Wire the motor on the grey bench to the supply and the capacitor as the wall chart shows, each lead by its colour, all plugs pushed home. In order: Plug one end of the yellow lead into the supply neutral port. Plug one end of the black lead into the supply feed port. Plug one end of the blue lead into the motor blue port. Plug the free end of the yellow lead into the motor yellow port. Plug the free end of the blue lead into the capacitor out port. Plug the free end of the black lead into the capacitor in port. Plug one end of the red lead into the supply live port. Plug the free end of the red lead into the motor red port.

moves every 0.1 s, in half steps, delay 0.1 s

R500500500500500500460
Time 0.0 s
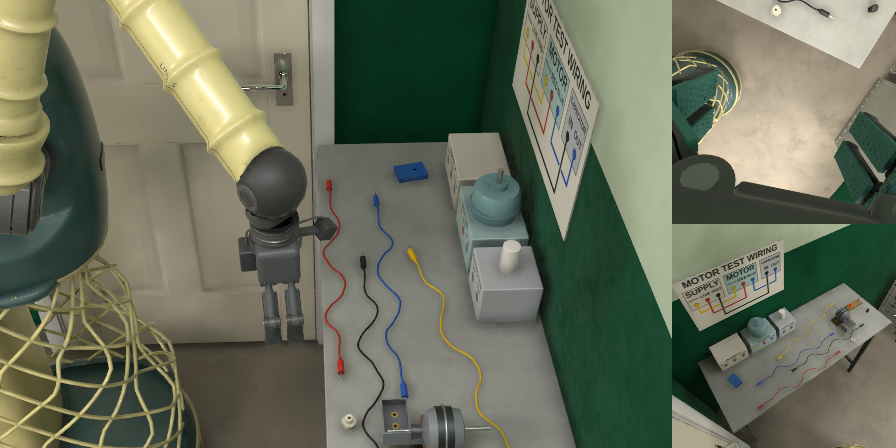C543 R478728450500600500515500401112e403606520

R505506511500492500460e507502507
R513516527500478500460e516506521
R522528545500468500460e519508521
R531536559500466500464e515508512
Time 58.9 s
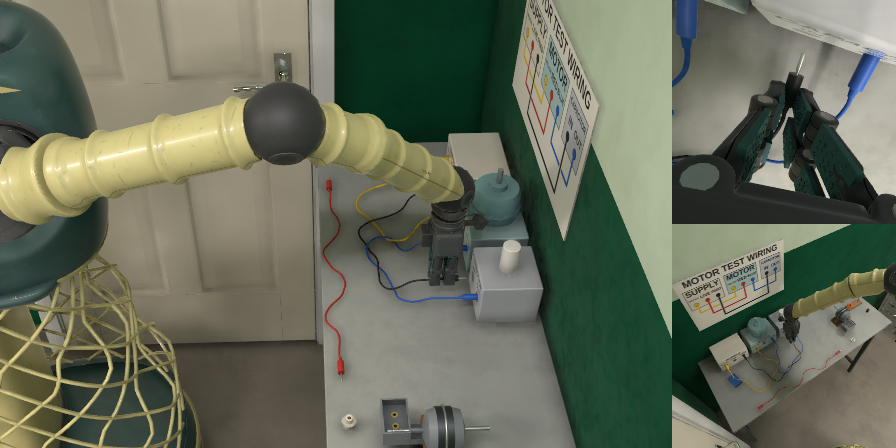C543 R551816549500600500504500400011e479679493

R511500502
R511500502
R511498502
R510498501
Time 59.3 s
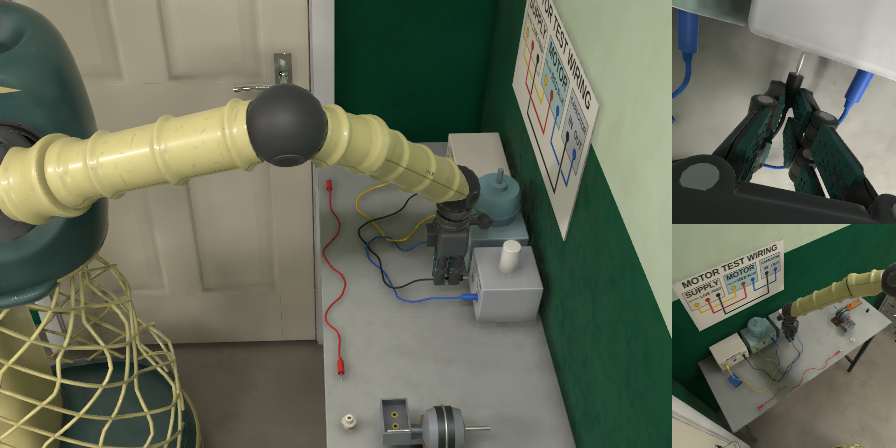C543 R554816549500600500504500400011e480680494

R510498501
R512498500
R514498500
R514500500
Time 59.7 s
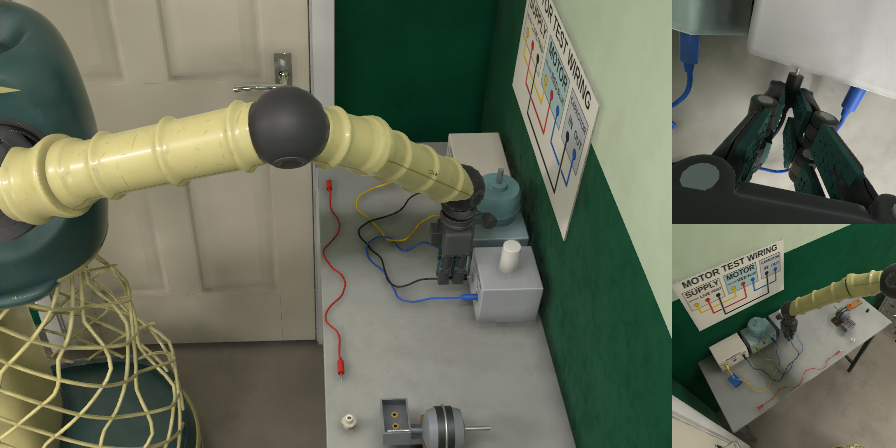C543 R556816550499600500504500400011e481682495

R514500500
R513500499
R516500499
R519500500
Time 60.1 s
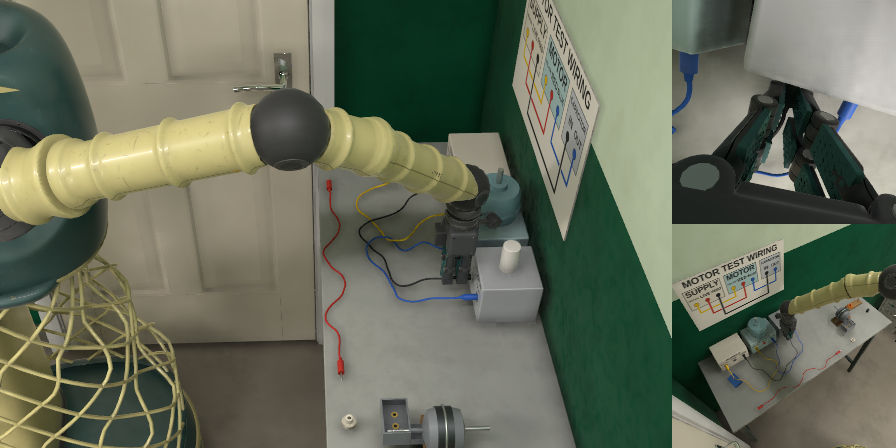C543 R558816550499600500504500400011e481683495

R519500500
R519500500
R503502501500500500500
R502500499501500497500
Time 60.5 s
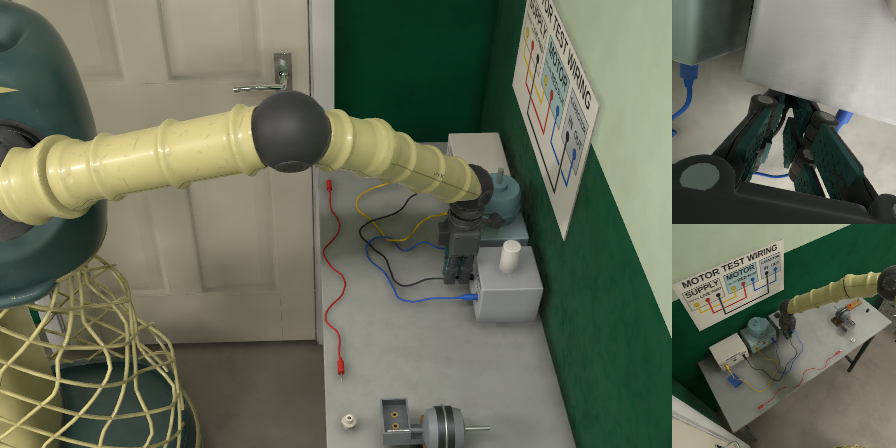C543 R559816550498600500504500400011e482685496

hold
R503500501
hold
hold
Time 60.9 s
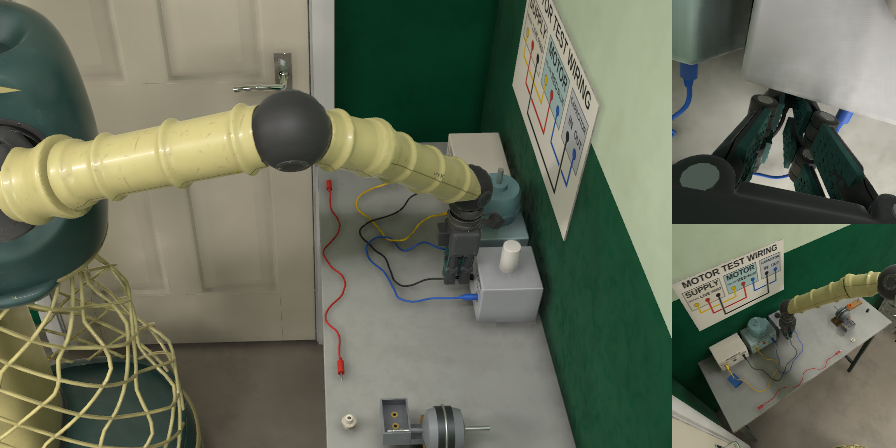C543 R559816550499600500504500400011e482684496

R500500500500500500500
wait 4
R500500500500500500517
hold
hold
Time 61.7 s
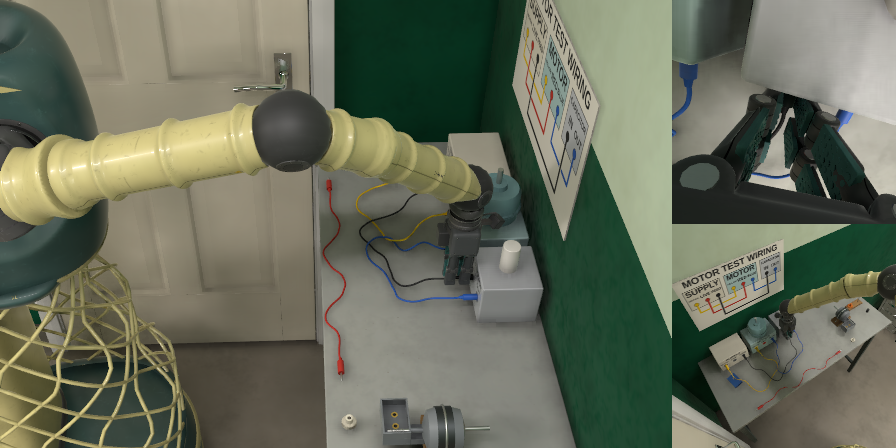C543 R559816550499600500504500400021e481684495

hold
R497488502499500498500
R494470502
R477460505501496497500
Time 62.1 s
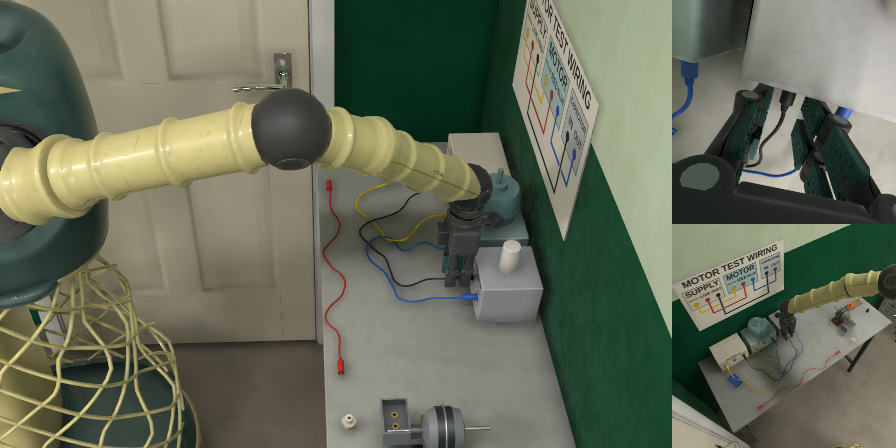C543 R559815550499600500504500400028e481683496

R452464514500490500500
R430476531500478500508e480458494
R415488550500464500500e482462502
R413496568498454501500e489472516
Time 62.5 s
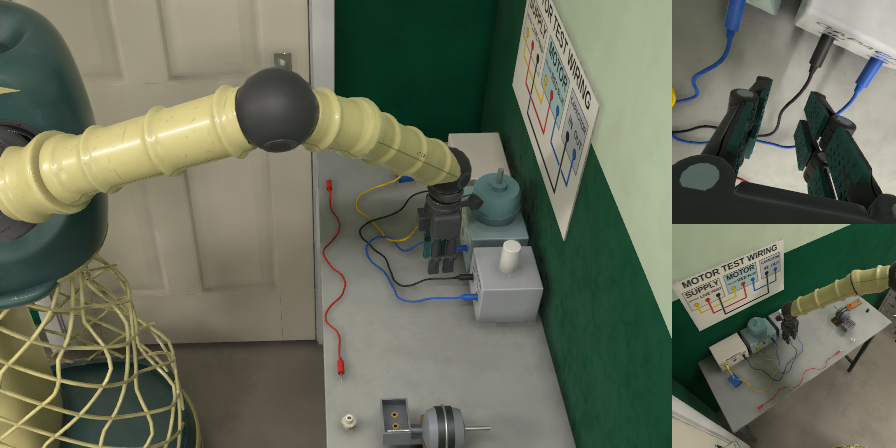C543 R547808554500600500516500401036e477674494

R420498587498452501500e497482535
R430500598500452500500e500490545
R432500605501452502500e504496550
R434500604499452503500e506502553
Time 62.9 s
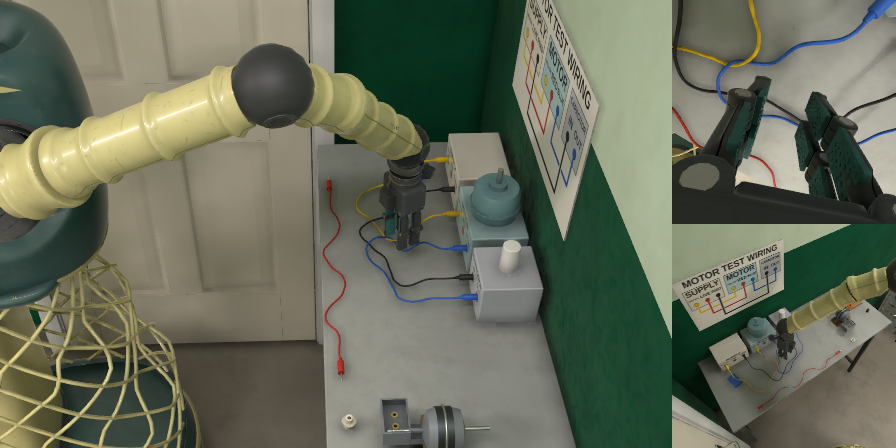C543 R530808574501600500551500414036e475669501

R434498604500452500500e505504556
R434500604500454500500e504504557
R434500604500452500500e503508560
R435500602501452502500
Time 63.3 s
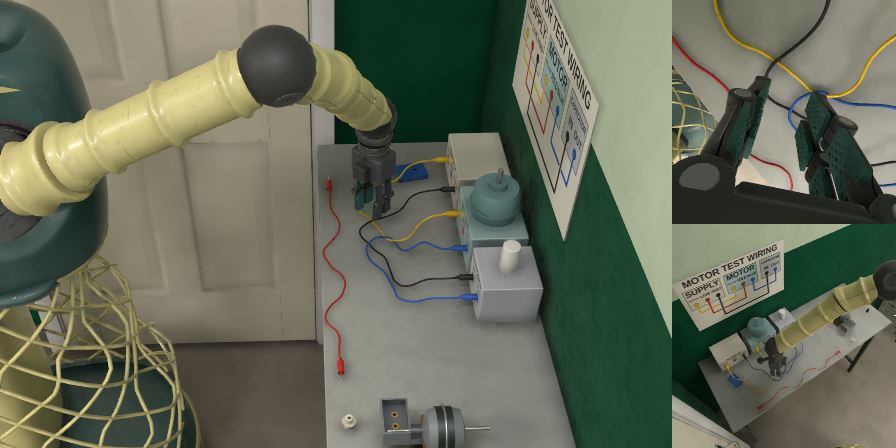C543 R515808596500600500578499437036e476669514

R435502599501452502500
R441506590500454500500e504516557
R448514581500454500500
R459524565501452502500
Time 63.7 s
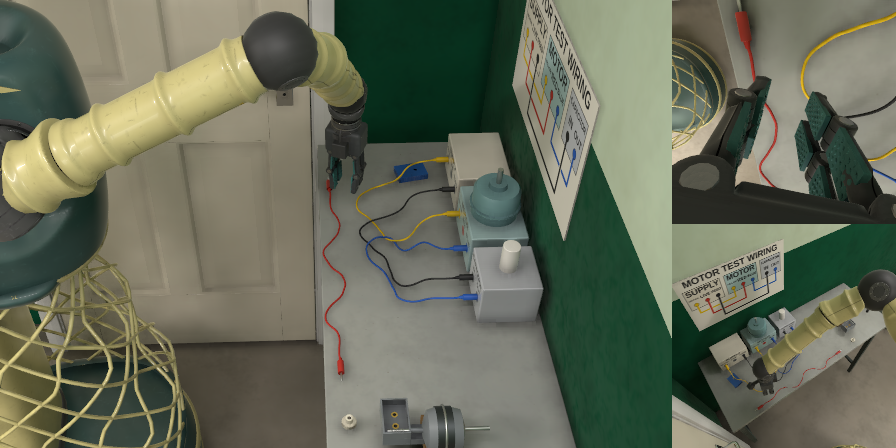C543 R502809617500600499595499469036e477671528

R469534548501452502500
R480538532502460499500
R488534518502472499500e512534511
R493524507500484500500
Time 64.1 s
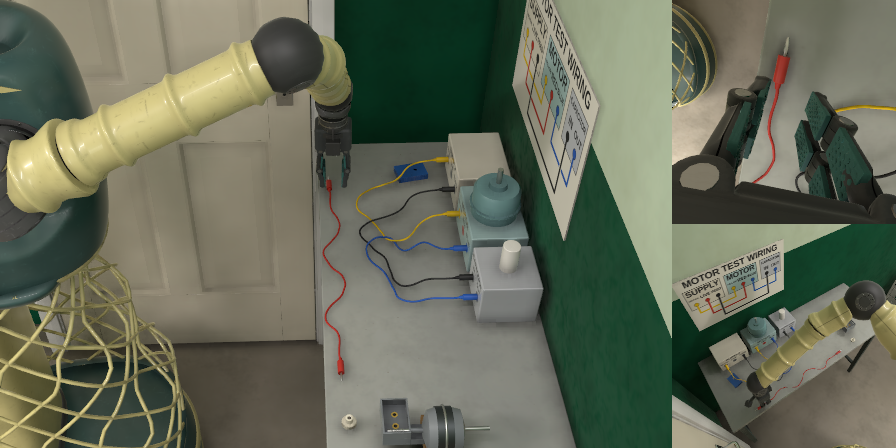C543 R496816627500600500600500501036e478679536

hold
R500502500
hold
hold
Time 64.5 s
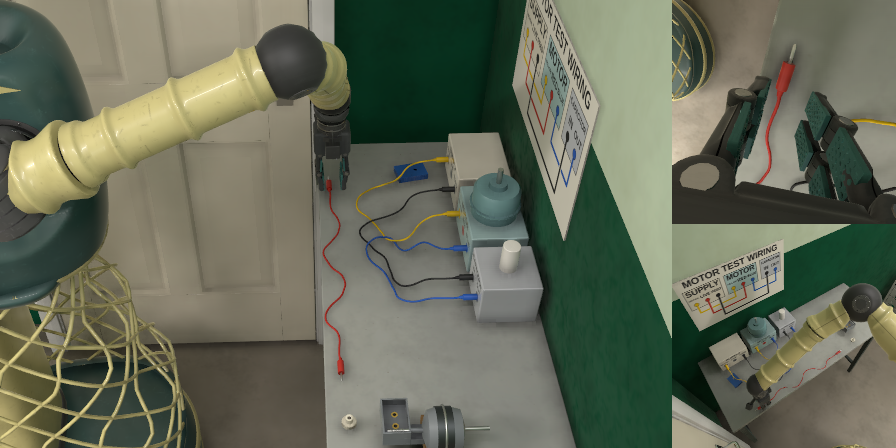C543 R495818627500600500600500506036e480682537

R497512499500500500484
R494522502
R492526503500502500500
R494526502
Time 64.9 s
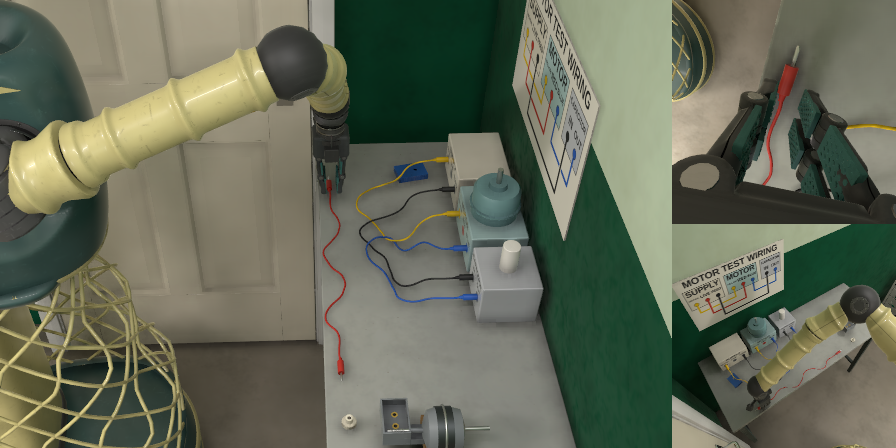C543 R494821627500600500600500506020e480683538

R497522499
R500514500
R502506499
R500502500
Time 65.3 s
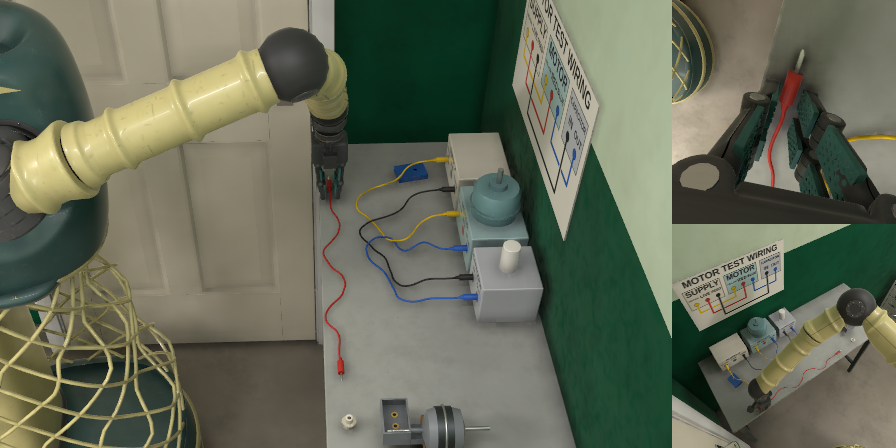C543 R494826627500600500600500505020e480685540

hold
R500500500500500500480
hold
hold
hold
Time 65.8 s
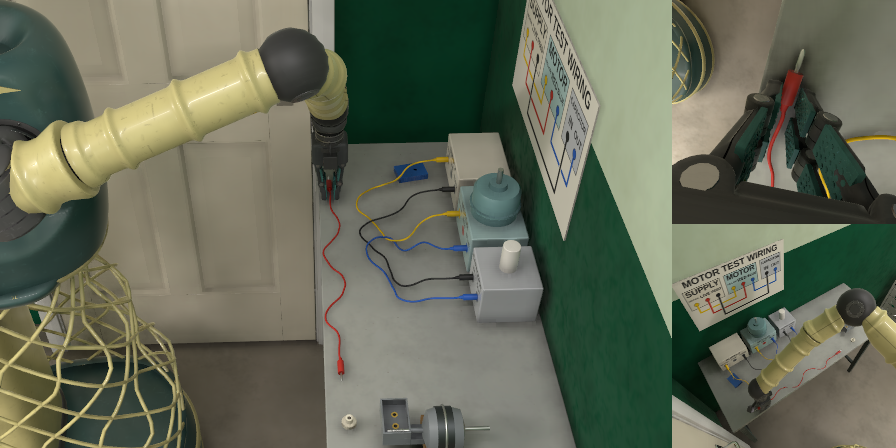C543 R494826627500600500600500505011e480686540

hold
hold
R503482501502510499500
R508462502502520499500e493476490
R520450501500534500500e492472488
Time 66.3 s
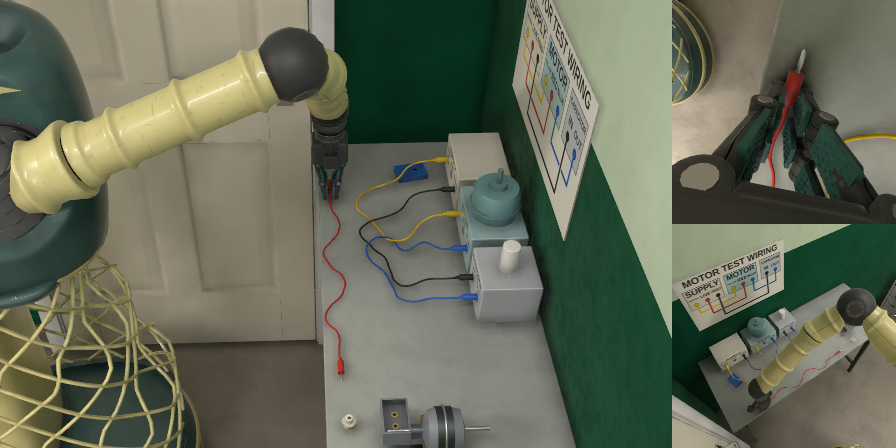C543 R494825627500600500600500502011e480684540

R533450500498548501500e490472495
R552460502500556500500
R561476506501556502500
R567490504500556500500
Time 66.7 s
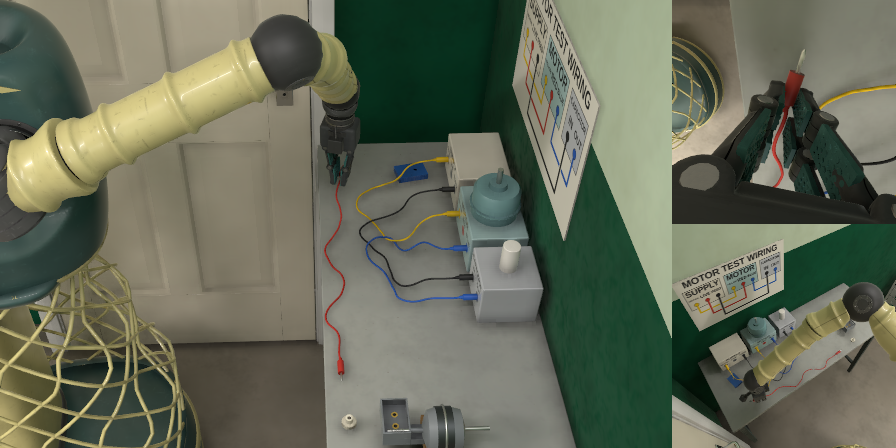C543 R502814628500600500595500469011e478678539

R570496502500556500500e503512515
R570498505502556499500e504516514
R570500505501556497500e502516518
R570500505499556498500
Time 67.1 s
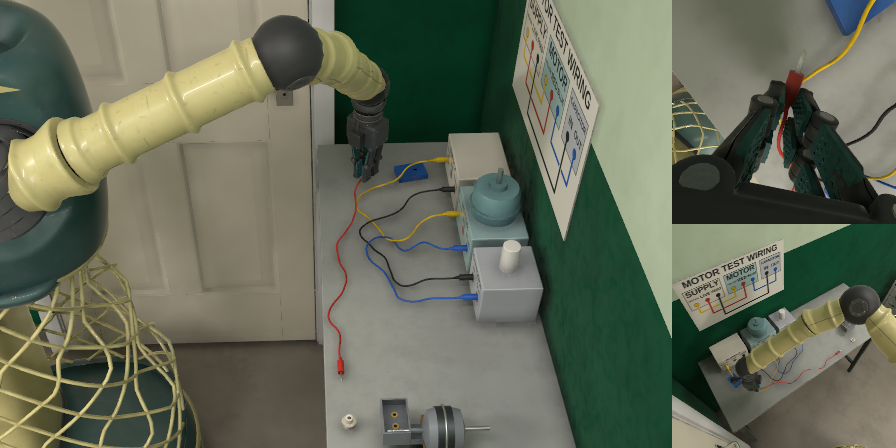C543 R517813629499600500574501432011e478681542

R569500503500554500500
R569502503502554499500
R569506503501556497500
R564508504499556498500e503532527
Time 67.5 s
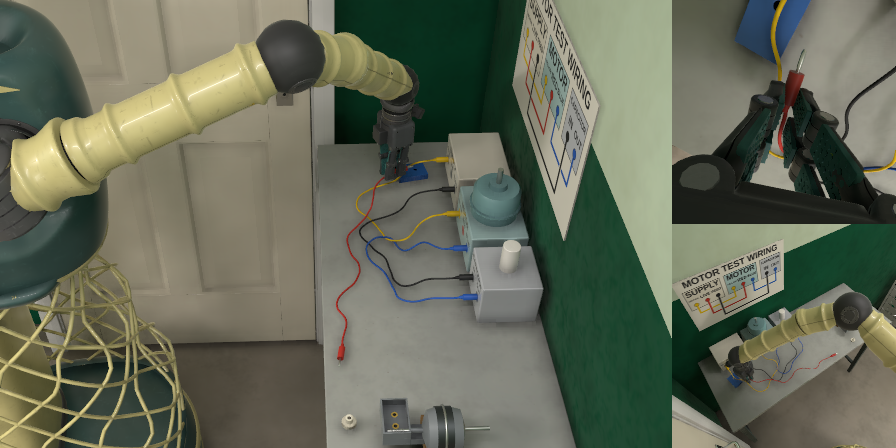C543 R532813630499600500539501408011e479686547

R557510504500552500500
R546510501502532499500
R534506502501512497500
R517504501
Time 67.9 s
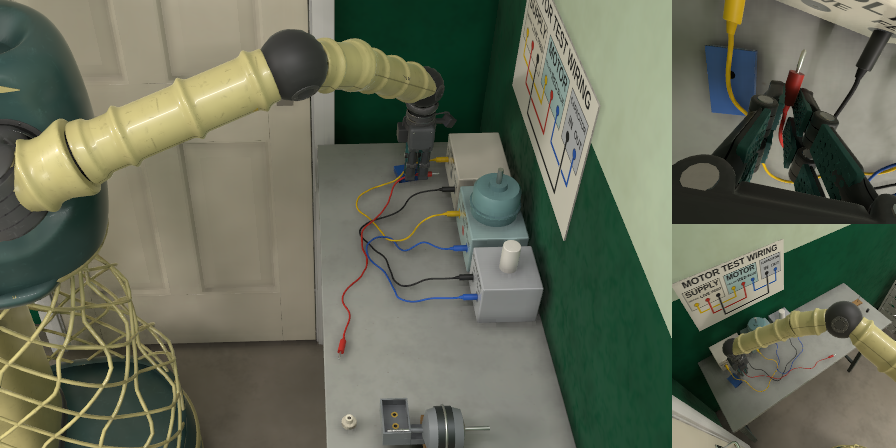C543 R545816630499600500505500400011e480693552

hold
hold
hold
hold
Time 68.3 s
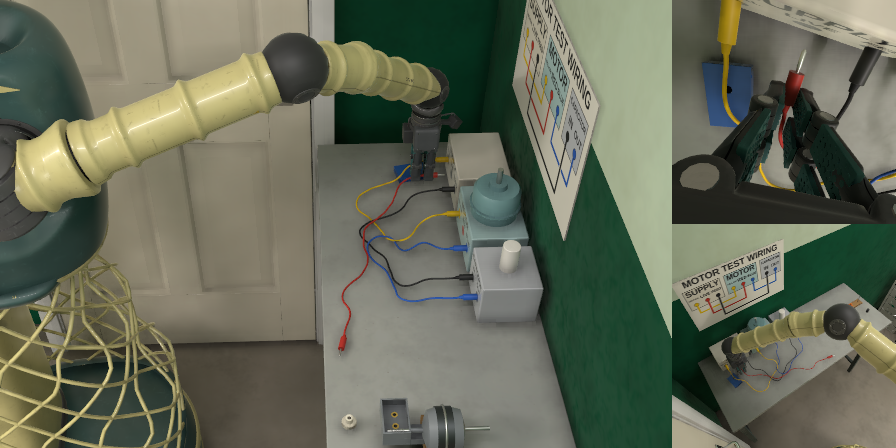C543 R547816630500600500504500400011e480695553

R504500502
R509500503
R510500505
R509500503
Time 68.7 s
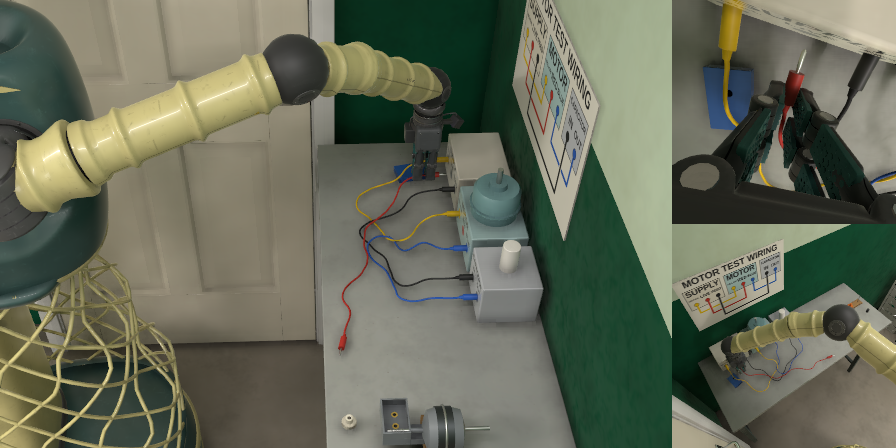C543 R548816631500600500504500400011e480696553

R511500502
R510500501
R510500501
R513498501
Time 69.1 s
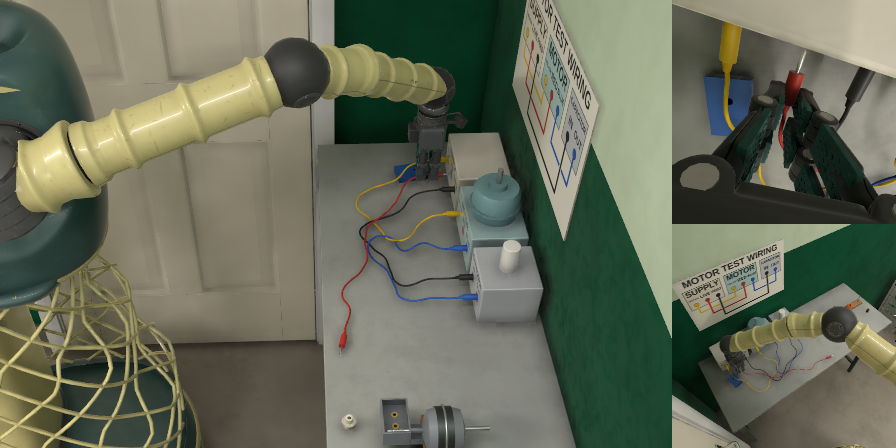C543 R551816631500600500504500400011e481698554

R512498500
R512498500
R512498500
R514498500
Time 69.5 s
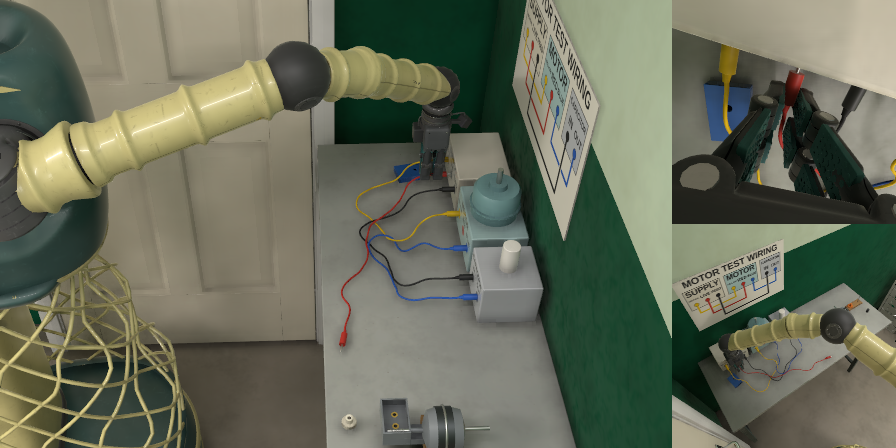C543 R553816631499600500504500400011e481700554

R514498500
R514498500
R516498499
R519498500
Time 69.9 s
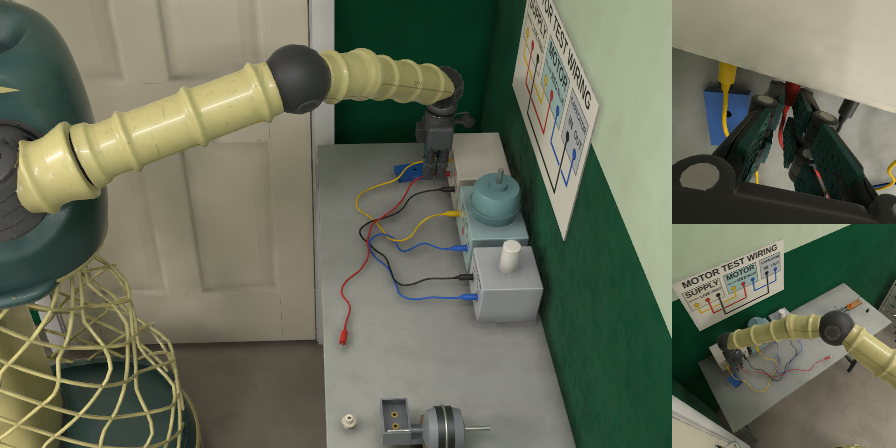C543 R554816632499600500504500400011e481702555

R519498500
R519498500
R521498499
R502500499501500497500
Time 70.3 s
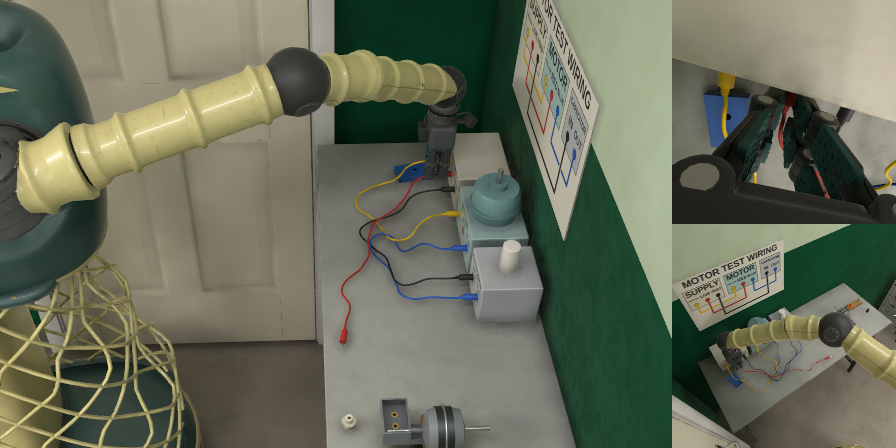C543 R555816632498600500504500400011e481704556

hold
hold
hold
hold
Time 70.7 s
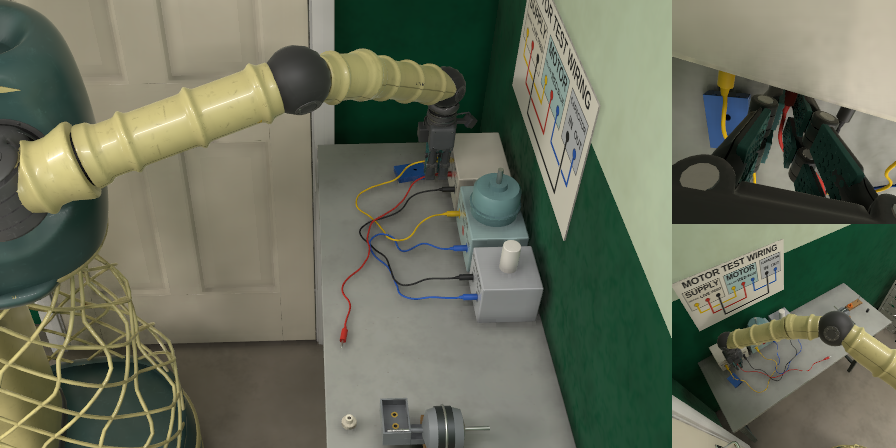C543 R555816632499600500504500400011e481703556

hold
R500500500500500500500
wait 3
R500500500500500500517
hold
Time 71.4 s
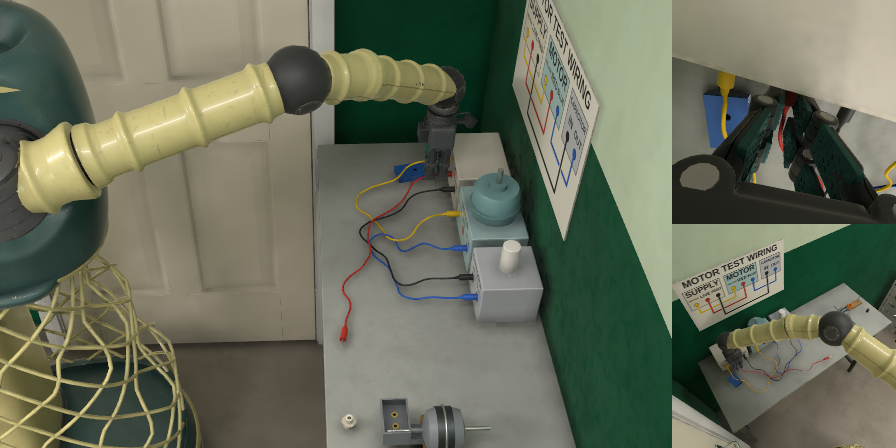C543 R555816632499600500504500400011e481703556

hold
hold
R497494499
R494476499501500497500
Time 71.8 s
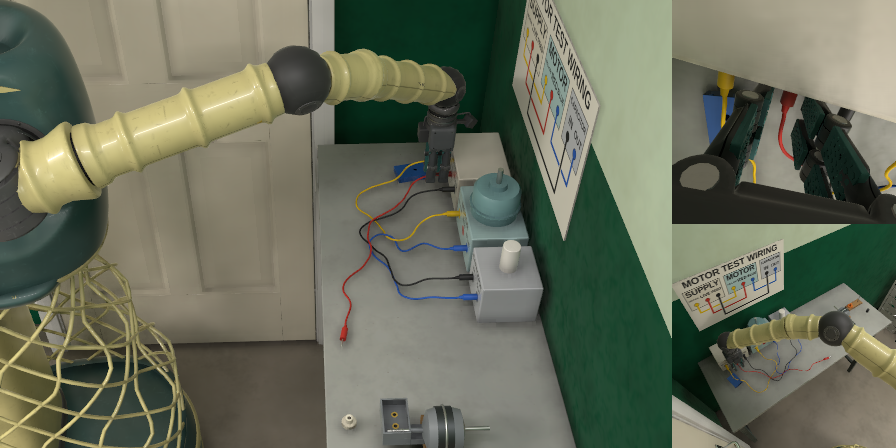C543 R555816632499600500504500400028e481703556

R487458494501502497500
R464458481500508500500
R441472467500518500508
R427484445500532500500e482412457
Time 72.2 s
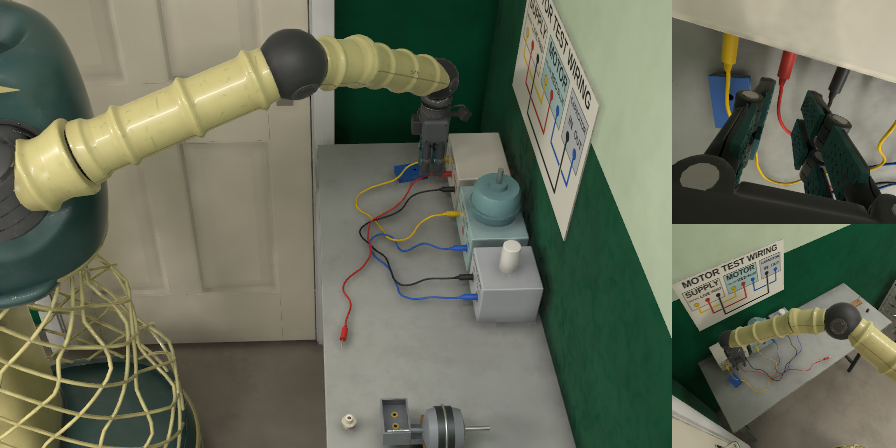C543 R550809629500600500499500400028e480693553

R421492422501542502500
R429496401501546502500
R443498389499548503500
R450500385499548503500
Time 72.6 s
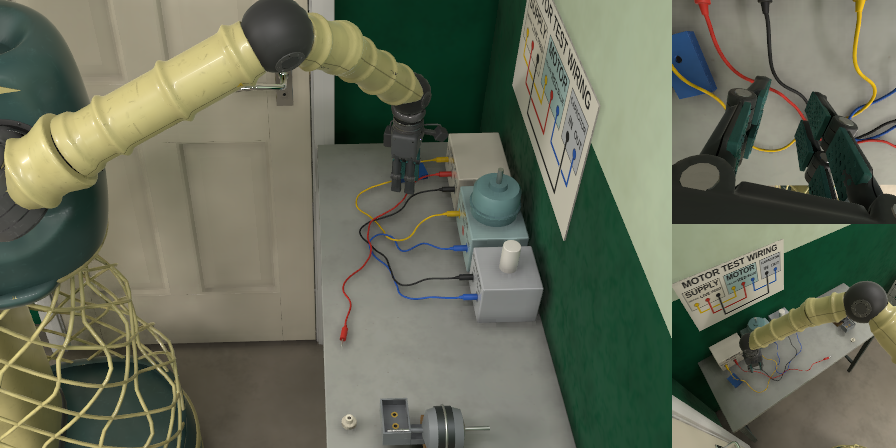C543 R535808611501600501469501405036e475673543

R452500381499548503500e475438447
R455500382499548503500e476444449
R454500380499548503500e474448455
R453500383498546501500e471452459
